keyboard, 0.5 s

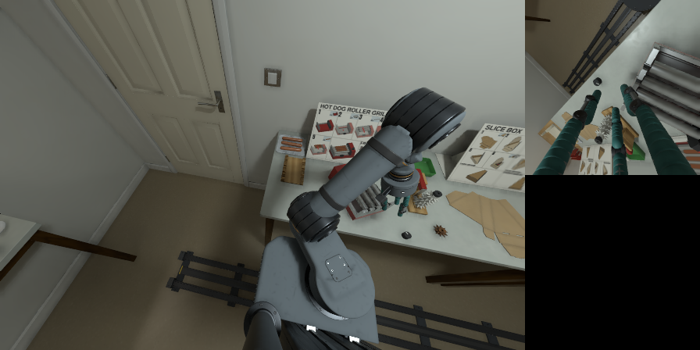R 523 661 274, 38 90 -20, -89 42 17, 46. Base. Camera 1675, 0 84 54, 100 0 0

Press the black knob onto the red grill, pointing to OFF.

> d54 f21 s34 i11 e32 j5 x1
